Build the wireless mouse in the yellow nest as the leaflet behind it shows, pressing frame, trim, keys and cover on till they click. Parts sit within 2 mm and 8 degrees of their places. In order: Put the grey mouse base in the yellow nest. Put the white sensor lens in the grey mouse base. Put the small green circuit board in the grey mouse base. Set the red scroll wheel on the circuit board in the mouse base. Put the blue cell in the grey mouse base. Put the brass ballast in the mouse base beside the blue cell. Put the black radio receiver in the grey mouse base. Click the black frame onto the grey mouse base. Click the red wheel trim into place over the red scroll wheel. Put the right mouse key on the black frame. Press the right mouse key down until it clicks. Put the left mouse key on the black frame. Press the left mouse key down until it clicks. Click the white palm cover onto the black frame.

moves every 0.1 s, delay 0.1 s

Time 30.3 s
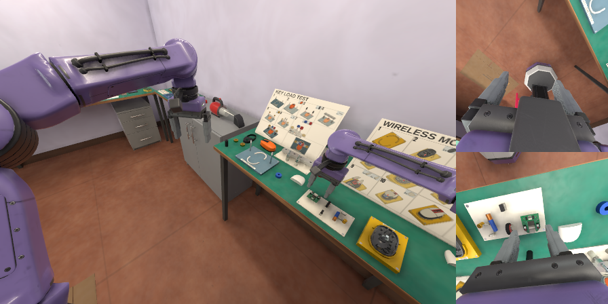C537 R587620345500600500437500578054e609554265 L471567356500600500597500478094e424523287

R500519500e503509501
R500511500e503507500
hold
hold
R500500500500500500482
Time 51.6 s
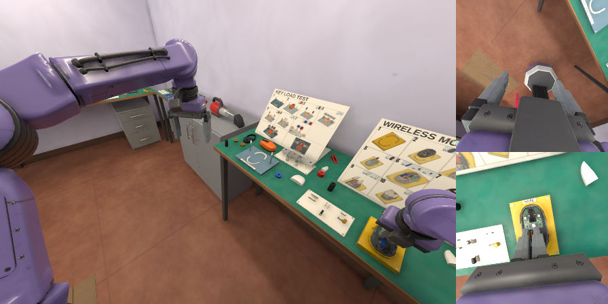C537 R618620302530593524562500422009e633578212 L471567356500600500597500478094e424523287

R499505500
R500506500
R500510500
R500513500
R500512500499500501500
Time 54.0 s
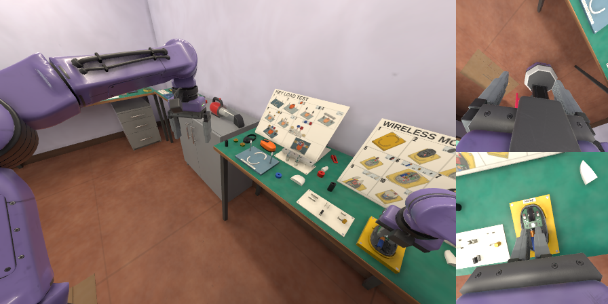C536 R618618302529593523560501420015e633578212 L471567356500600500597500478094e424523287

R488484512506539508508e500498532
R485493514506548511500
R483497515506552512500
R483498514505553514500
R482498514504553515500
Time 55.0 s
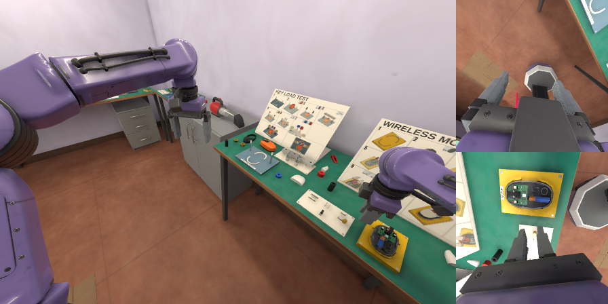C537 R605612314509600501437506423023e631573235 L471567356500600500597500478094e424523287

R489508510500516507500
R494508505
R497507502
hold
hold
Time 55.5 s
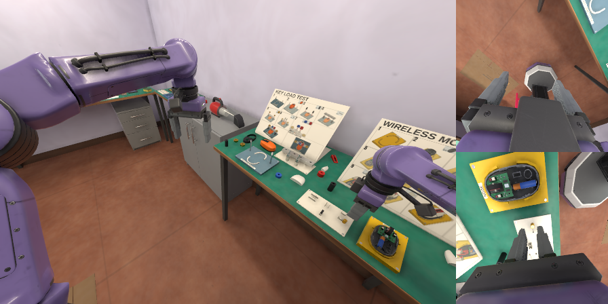C536 R601614317500600500422500437023e630573239 L471567356500600500597500478094e424523287

hold
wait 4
R500507500
R500515500
R500524500
R500529501
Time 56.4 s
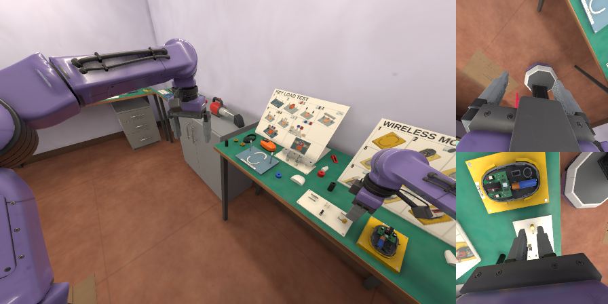C536 R601617317500600500423500437023e630574239 L471567356500600500597500478094e424523287

R500526501
R500520500
R500511500
hold
hold
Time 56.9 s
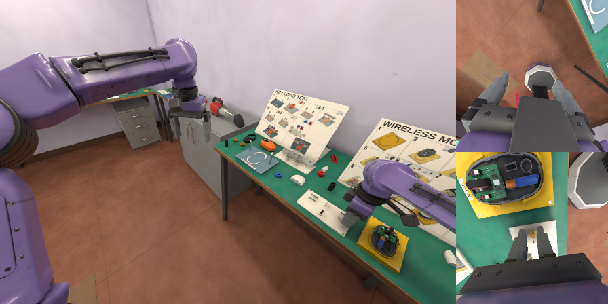C537 R601626317500600500423500437023e630576238 L471567356500600500597500478094e424523287

R500500500500500500486
hold
hold
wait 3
R500493500
R500485500
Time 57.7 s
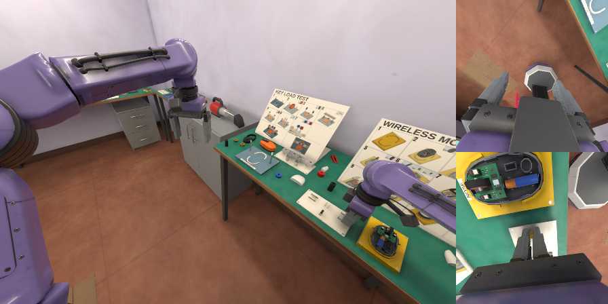C537 R601626317500600500423500437010e630577239 L471567356500600500597500478094e424523287

R500471499
R502461496e499490501
R508462486
R516470474
R527484458499501500500
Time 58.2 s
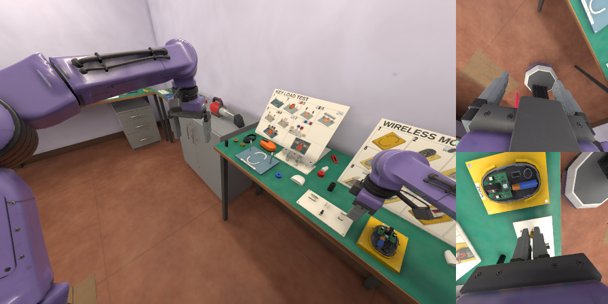C537 R602615316500600500423500437010e630574238 L471567356500600500597500478094e424523287

R534494447
R534504447499501500500
R528510454
R518513470
R509514484
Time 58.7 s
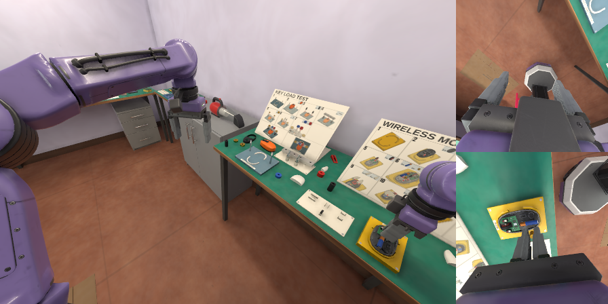C536 R613613298500600500422500438010e633576218 L471567356500600500597500478094e424523287

R504511494
R501508498
hold
hold
hold
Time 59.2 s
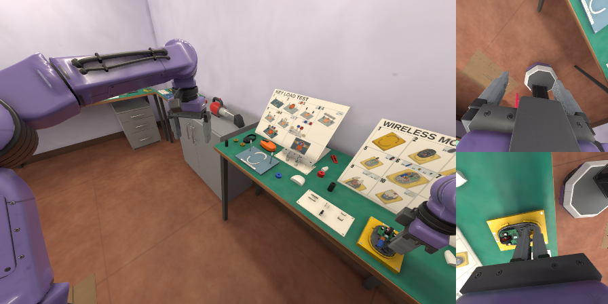C537 R616617293500600500422500438010e633577213 L471567356500600500597500478094e424523287

R500500500
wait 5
R500505500
R501509501500499500500
R501514501
R501514501
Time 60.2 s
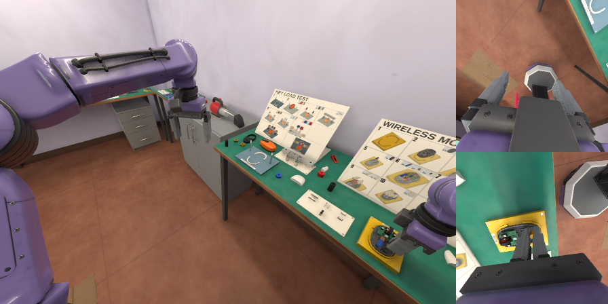C536 R616619294500600500422500437010e633577213 L471567356500600500597500478094e424523287

R500513500
R500511499
hold
R500504500
hold
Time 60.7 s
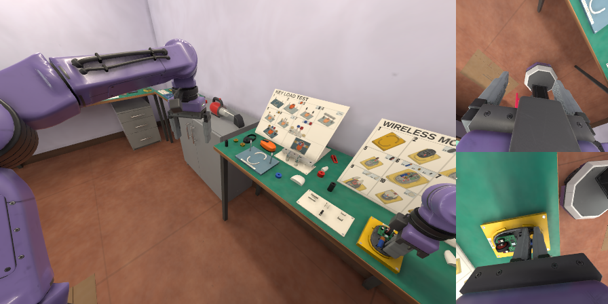C536 R616623294500600499422500437010e633578212 L471567356500600500597500478094e424523287

hold
hold
R500500500500500500506
hold
hold
hold
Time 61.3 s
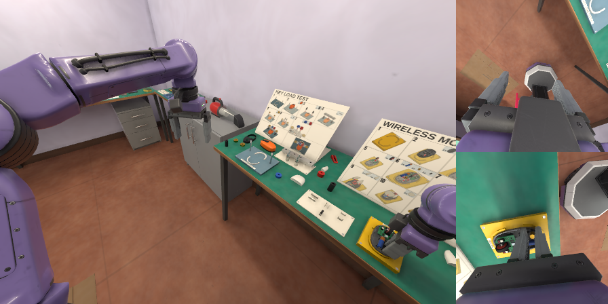C536 R616623294500600500422500437016e633578212 L471567356500600500597500478094e424523287

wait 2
R500496500
R500489500
R498479502501499500500
R495471504500497500500
R488472511500488500500
R479481521500472500500
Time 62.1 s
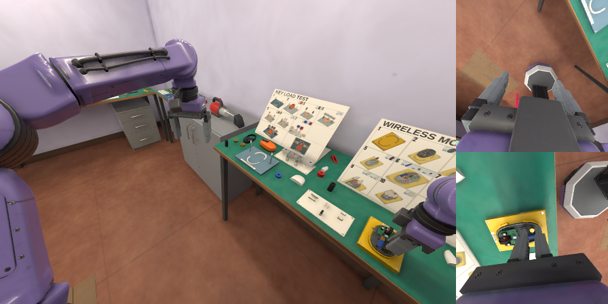C536 R615617295500600500424500435016e633577213 L471567356500600500597500478094e424523287

R471491530500458500504e499495538
R466497535500449500500
R464500536500445500500
R464500536500444500500
R464500536501443500500
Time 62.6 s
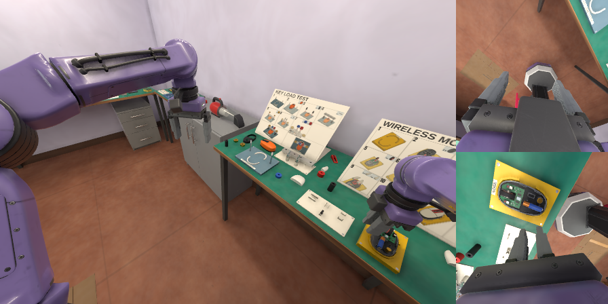C537 R603613307500600499475500403020e632575228 L471567356500600500597500478094e424523287

R464501536501443501500e487506546
R465501535501445501500
R466501533500449500500
R471500528501460500500
R479500521501474500500
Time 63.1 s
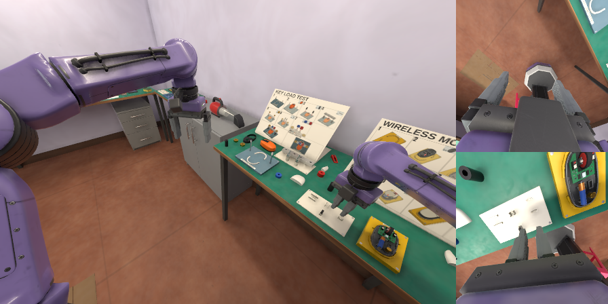C537 R589613321500600499550499413020e627576246 L471567356500600500597500478094e424523287

R487500513501487500500
R493500507
hold
R499500502
hold
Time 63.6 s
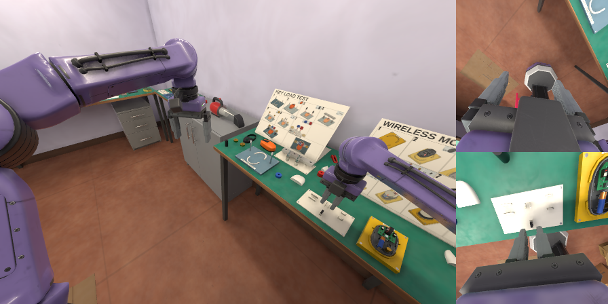C537 R584613326500600500564500423020e623576254 L471567356500600500597500478094e424523287

hold
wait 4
R499507500
R499515500500501500500
R499525500e501514499 Le500500501
R499529500500502500500e501516498
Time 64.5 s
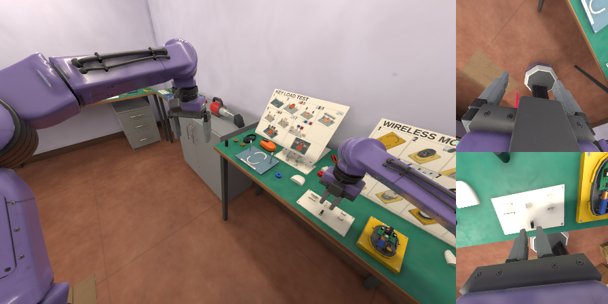C536 R584615326500600500564500423020e624577254 L471567356500600500597500478094e424523287

R500526500e501515498
R500519500
R500511500
hold
hold
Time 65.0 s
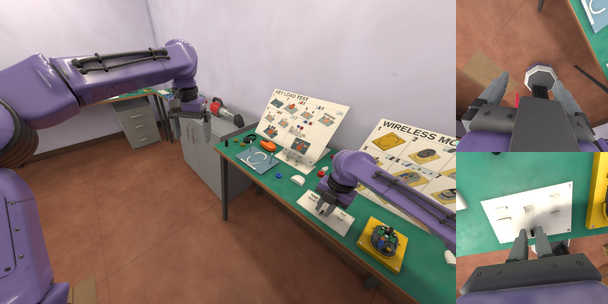C537 R584625326500600500562500422020e624582253 L471567356500600500597500478094e424523287

R500500500500500500486
hold
hold
hold
hold
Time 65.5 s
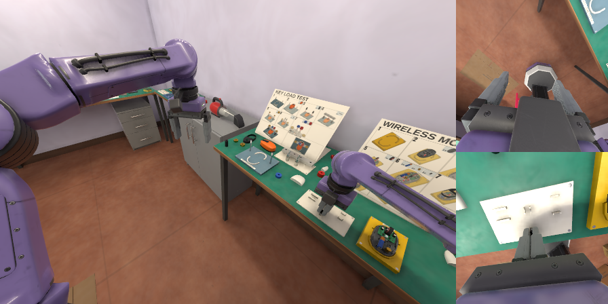C537 R584625326500600500562500422006e624582253 L471567356500600500597500478094e424523287

hold
R500493499
R500484499
R501469499
R504459497
R515461488
R528471477e512489475
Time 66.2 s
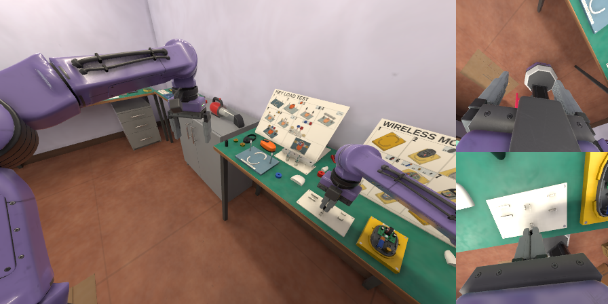C537 R584617326500600500562500422006e624578253 L471567356500600500597500478094e424523287

R544485465499499500500e519499458
R556494456e521504446
R563500450e520506437
R564502448499499500500
R557506453
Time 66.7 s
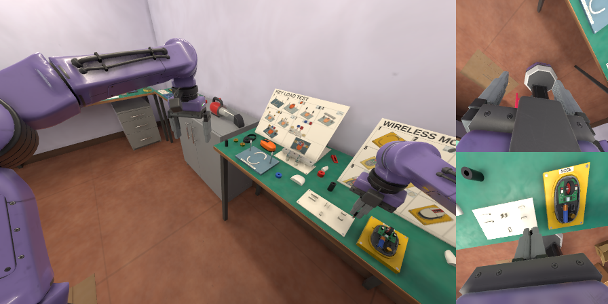C537 R602610312500600500563500422006e630576236 L471567356500600500597500478094e424523287

R547509461
R532513474
R518514486
R508511495
R502508499
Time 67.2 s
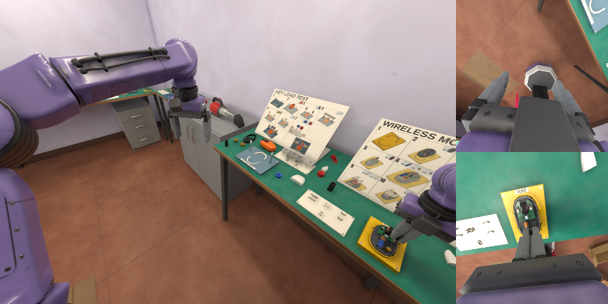C536 R619613298500600500563500423006e633578218 L471567356500600500597500478094e424523287

hold
hold
hold
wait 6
R500505499501499500500
R499509499
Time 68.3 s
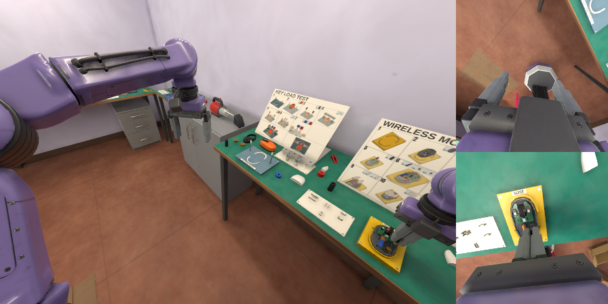C536 R620615298500600499563500423006e633578217 L471567356500600500597500478094e424523287

R499514499
R500514499
R500514500
R500511500
R500507500
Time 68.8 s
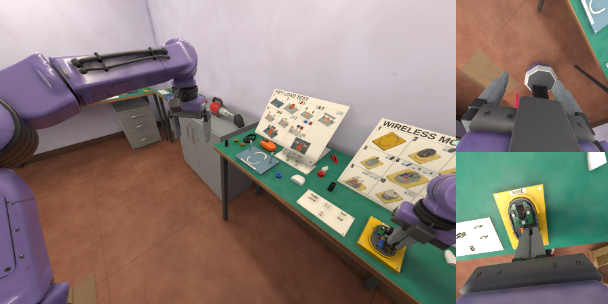C536 R620620297500600500564500423006e633579216 L471567356500600500597500478094e424523287

hold
hold
hold
R500500500500500500510
R500500500500500500506
